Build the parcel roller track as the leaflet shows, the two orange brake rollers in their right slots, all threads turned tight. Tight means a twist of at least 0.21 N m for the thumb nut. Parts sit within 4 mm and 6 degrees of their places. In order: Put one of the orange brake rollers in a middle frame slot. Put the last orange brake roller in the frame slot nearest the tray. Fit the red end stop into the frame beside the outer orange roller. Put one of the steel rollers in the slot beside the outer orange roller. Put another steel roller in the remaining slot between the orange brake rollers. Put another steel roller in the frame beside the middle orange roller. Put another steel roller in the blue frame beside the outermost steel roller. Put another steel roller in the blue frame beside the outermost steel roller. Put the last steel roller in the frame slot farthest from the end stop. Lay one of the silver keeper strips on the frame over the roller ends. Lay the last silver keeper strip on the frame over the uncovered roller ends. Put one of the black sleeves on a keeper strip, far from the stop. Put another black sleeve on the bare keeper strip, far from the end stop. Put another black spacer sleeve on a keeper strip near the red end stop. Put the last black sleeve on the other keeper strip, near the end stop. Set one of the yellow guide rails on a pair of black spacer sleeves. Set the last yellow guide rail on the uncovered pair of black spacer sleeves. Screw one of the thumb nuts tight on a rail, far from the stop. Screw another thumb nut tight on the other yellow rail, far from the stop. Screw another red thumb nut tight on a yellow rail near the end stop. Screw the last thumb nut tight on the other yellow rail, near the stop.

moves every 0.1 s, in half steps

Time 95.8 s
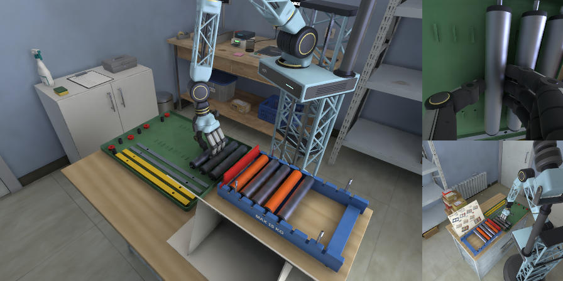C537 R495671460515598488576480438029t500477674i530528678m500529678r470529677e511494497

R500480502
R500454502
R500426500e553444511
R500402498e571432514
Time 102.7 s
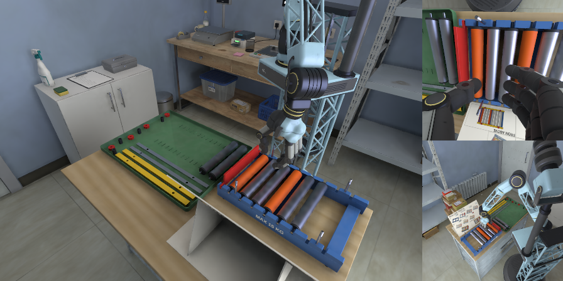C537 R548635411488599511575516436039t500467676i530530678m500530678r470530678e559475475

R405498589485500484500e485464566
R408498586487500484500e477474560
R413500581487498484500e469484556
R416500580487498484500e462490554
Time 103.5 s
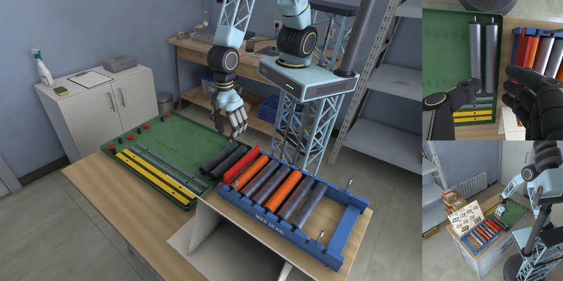C537 R512636446511599491576486437039t500467676i530530678m500530678r470530678e544469499

R457568541494500492500e423542503
R478586521497500497500e417554493
R492586508
R500572502
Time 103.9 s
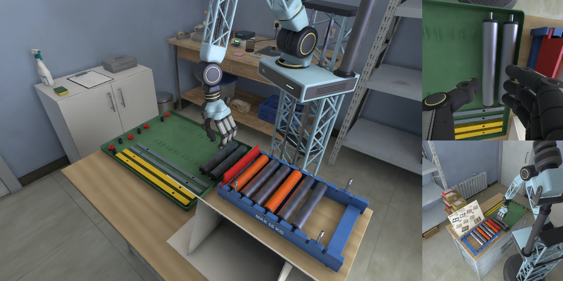C537 R505653452515598488576481437039t500467676i530530678m500530678r470530678e527480498

R502556499
R502534499
R500514500
hold
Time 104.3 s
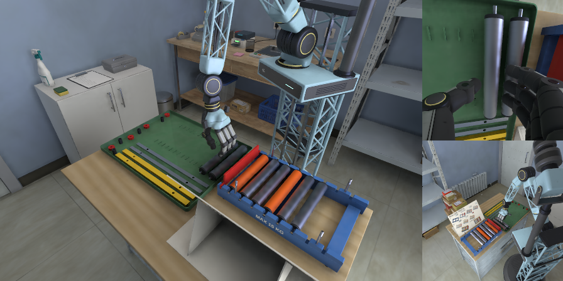C537 R505661452515598488576481437039t500467676i530530678m500530678r470530678e521486495

hold
R500502500
R500514500
R500528500500498498500
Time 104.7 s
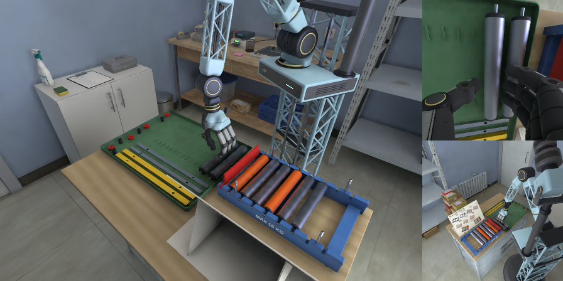C537 R505663452515598488576481438039t500467676i530530678m500530678r470530678e520487495

R500532500
R500532502
R500528502
R500524500
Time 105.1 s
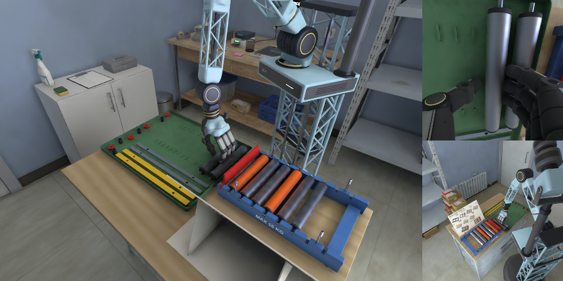C537 R505670452516598488576480438039t500467676i530530678m500530678r470530678e515492493

R500514500
hold
hold
Rt500501500
Rt500505500
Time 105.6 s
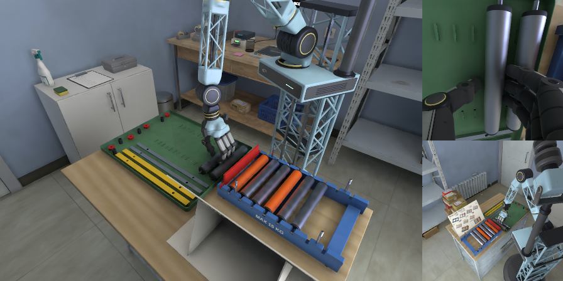C537 R505671452516598488576480438039t500467676i530530678m500530678r470530678e514494493

Rt500508500
Rt500500501r500499500
Rt500504498i500496499m500496499r500496499
Rt500512495i500491498m500491498r500491498
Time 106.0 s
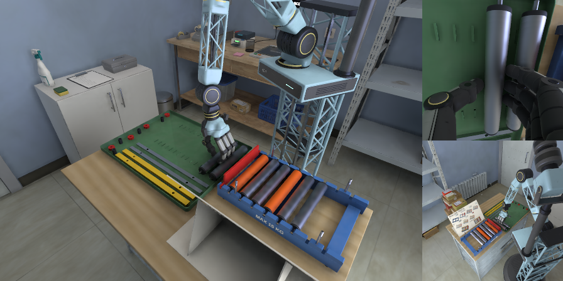C537 R505671452516598488576480438035t500472676i530530678m500530678r470530678e514494493

Rt500523490i500486496m500486496r500485496
Rt500522491i500486496m500486496r500485496
Rt500523491i500485496m500485496r500484496
Rm500485496
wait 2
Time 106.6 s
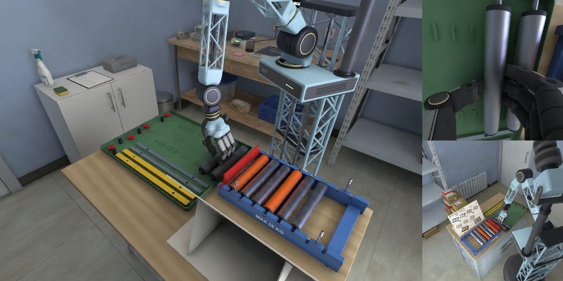C537 R505671451515598488576480438029t500475674i530527677m500527677r470527678e514494492

R500480502
R500456502
R500426502e551444517
R500404500e566432523
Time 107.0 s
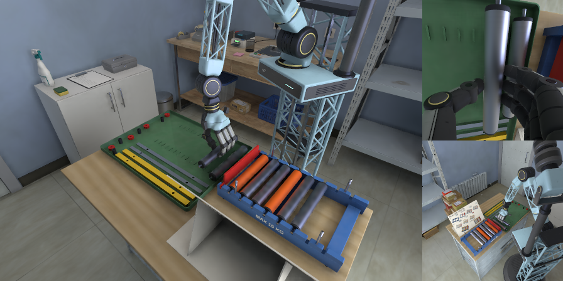C537 R505660452515598488576481438029t500474675i530526677m500526677r470526678e520487495

R505386495e583424529
R514382487502500500500e592426527
R541400461507500506500e590440512
R568428435512500511500e581460491
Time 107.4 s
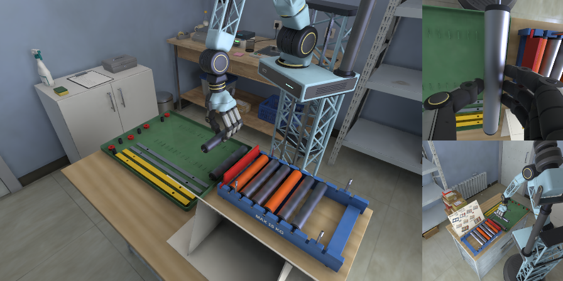C537 R511638446512599491577485437029t500474675i530526677m500526677r470526678e538472500

R584462420514500512500e564482469
R587486417514500512500e547500454
R587496417513500514500e536510447
R588498415513500514500e529514443
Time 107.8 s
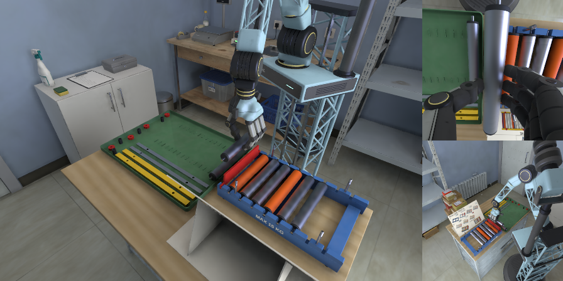C537 R530635429502600501577499437029t500474675i530526677m500526677r470526678e550470491

R592496412513500514500e521522439
R595498410515500514500e512532435
R593498410515500514500e505540431
R589498415513500514500e517540426
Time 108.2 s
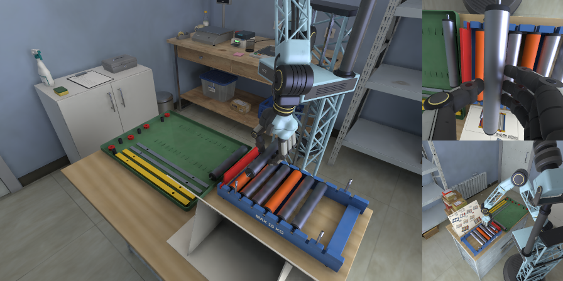C537 R550635410491599513577515438029t500474675i530526677m500526677r470526678e553476477

R584498420511500513500
R589498417511500513500
R592500414513500514500
R595500410515500514500
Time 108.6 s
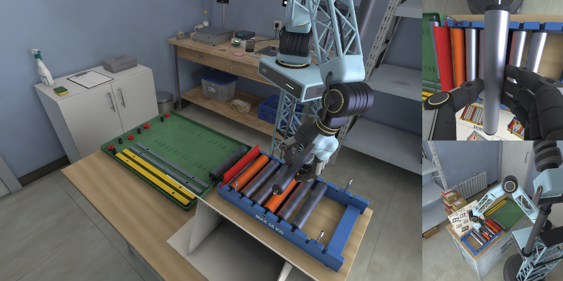C537 R569635391481596523574529440029t500474675i530526677m500526677r470526678e563486459

R597502409515500514500
R594512412513500514500
R587528419511500513500
R559552445508500510500
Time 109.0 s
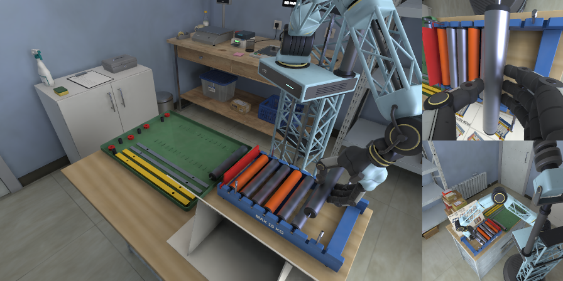C537 R588639373472590533571542443029t500474675i530526677m500526677r470526678e578503440

R532572471
R511568490500498502500
R500550500
R498526501
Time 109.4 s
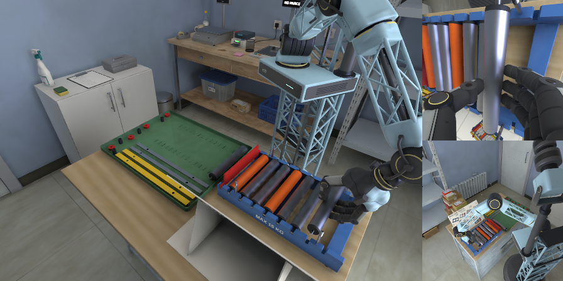C537 R591652371471589534570544444029t500474675i530526677m500526677r470526678e583515432

hold
hold
hold
R501504502501500502500
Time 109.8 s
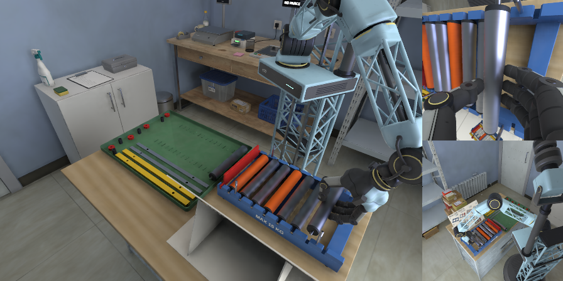C537 R590653371471590533570544444029t500474675i530526677m500526677r470526678e582515431

R501510502503500503500
R502516500503500503500
R500516500
R498516500
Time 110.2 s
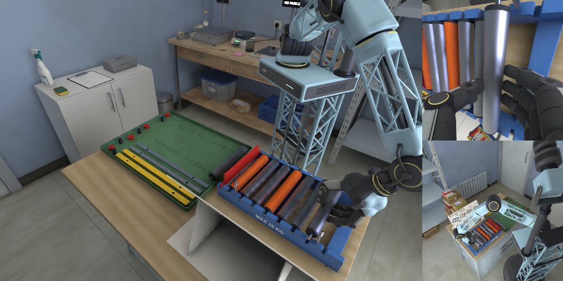C537 R591657371469588535569546445029t500474675i530526677m500526677r470526678e584519429

R496516499498500501500
R498518500495500503500
R501518502495500505500
R503520505495500505500
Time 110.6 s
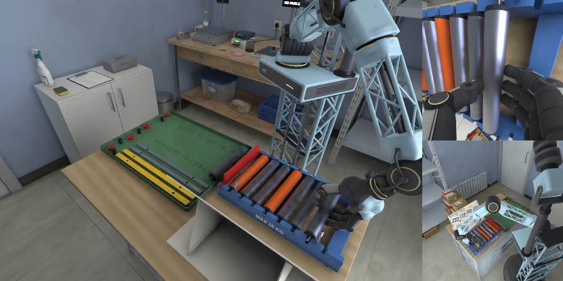C537 R590661371467589533568546443029t500474675i530526677m500526677r470526678e585520428

R503520505495498505500
R501512502
R502500500498500501500
R500496500
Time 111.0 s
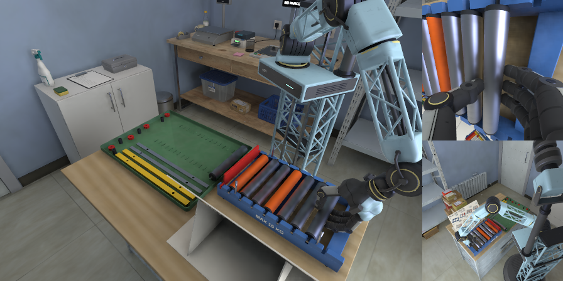C537 R591664371465589530567546443029t500474675i530526677m500526677r470526678e587521428

hold
R500500502t500518493i500490497m500490497r500489496
Rt500506498i500497499m500497499r500496499
Rt500499500i500501500m500501500r500501500
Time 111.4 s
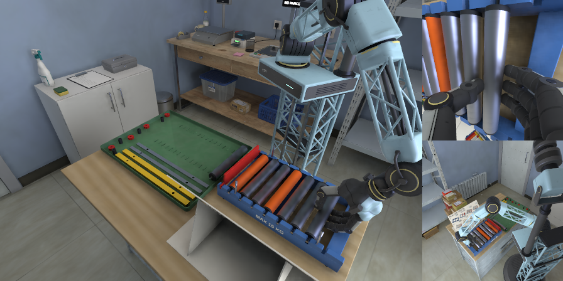C537 R591664371465589530567546442030t500474675i530527678m500527678r470527678e587521428

R500496500
Rt500499500
Rt500499500i500501500m500501500r500501500
Rt500498500
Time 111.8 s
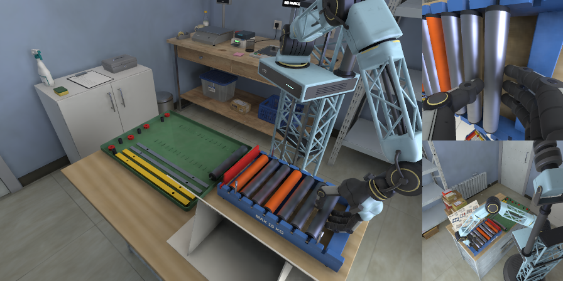C537 R591664371465589530567546442033t500472675i530529678m500529678r470529678e587521428

R500498502t500498500i500502500m500502500r500502500
R500494500i500501500
R508478494
R513460489t500498500
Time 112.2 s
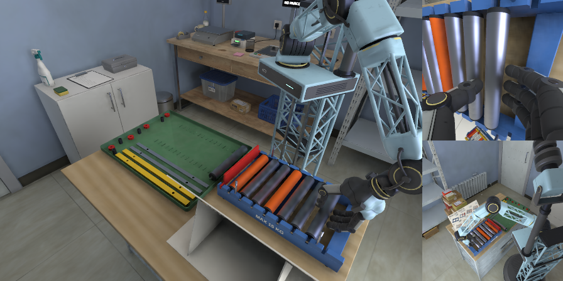C537 R592661370465589530567546442036t500471675i530530678m500530678r470530678e587520429

R516438487
R513420491t500498501
R497400505499500498500t500498501
R475398527497500495500
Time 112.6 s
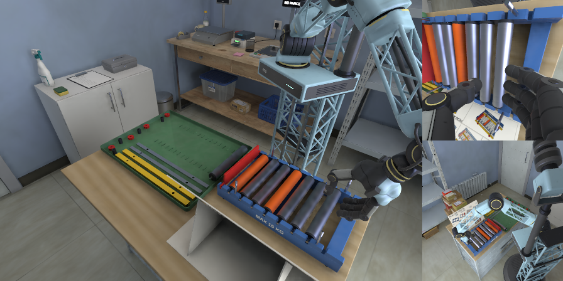C537 R593645369465589529568545442038t500469675i530530678m500530678r470530678e587510434

R438426557492500490500i500501500
R413464581489500485500t500499500
R402486593487500484500
R404494595488500483500
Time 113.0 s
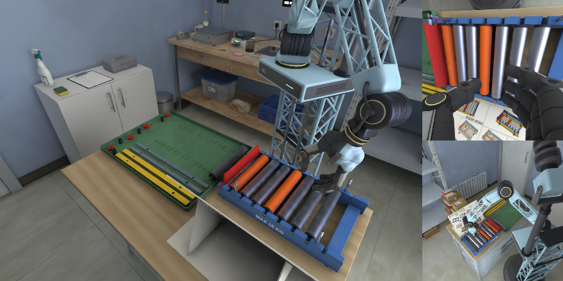C537 R574635387475595520572532439039t500468676i530531678m500530678r470530678e575490451

R407498592488500483500
R405498590487500484500
R410498587487500484500
R415498584489500485500e460460577
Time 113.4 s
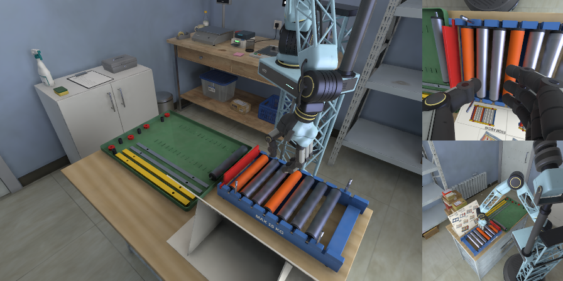C537 R555635406486599510576517437040t500467676i530531678m500530678r470530678e561478470

R412500585489500485500e483462568
R408500588488500483500e490464565
R407498590487500484500e482470564
R410498587487500484500e473478559
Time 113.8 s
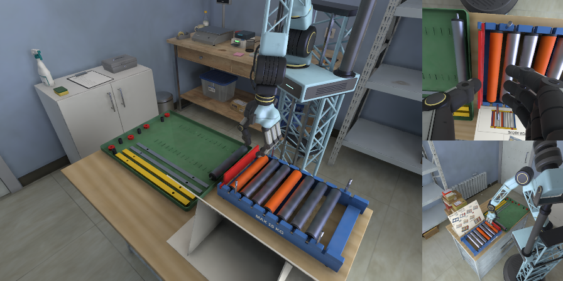C537 R538635422497600502577504436040t500467676i530531678m500530678r470530678e557471484

R413502581489500485500e466488551
R416510578489500487500e458498543
R424524572489500487500e449508532
R445552554492500490500
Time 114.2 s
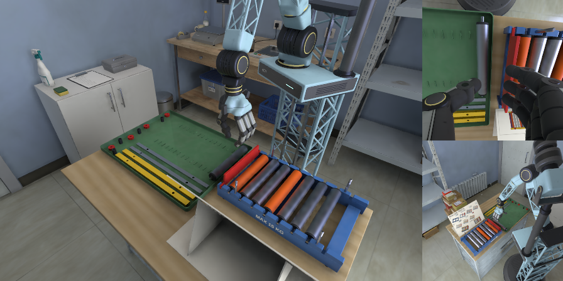C537 R519639440509599492576489436040t500467676i530531678m500530678r470530678e547470494

R465578532
R486586515499498498500
R497580503
R502564500500500502500
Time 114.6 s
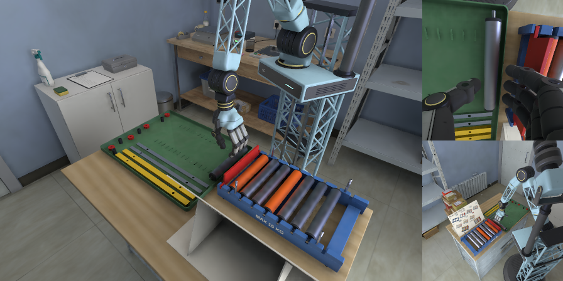C537 R516657443511599492577486437040t500467676i530531678m500530678r470530678e532480490

R502546499
R502522500
R500506502
hold
